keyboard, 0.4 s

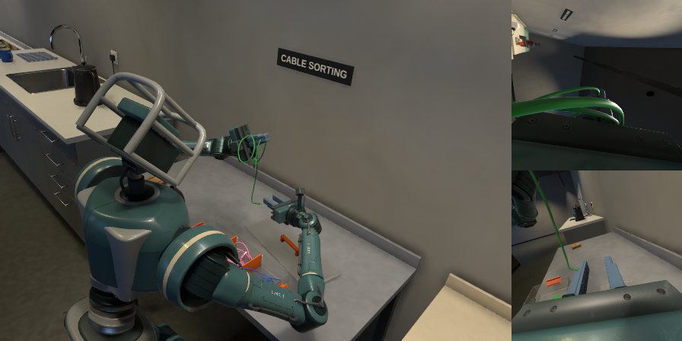R 105 728 1126, -55 12 82, 83 0 56, 30. L 59 458 1052, 68 -48 -55, -37 -88 31, 2. Base. Camera 917, 3 48 88, 100 -7 0

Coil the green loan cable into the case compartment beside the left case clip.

R> d8 r2 s13 L> x2
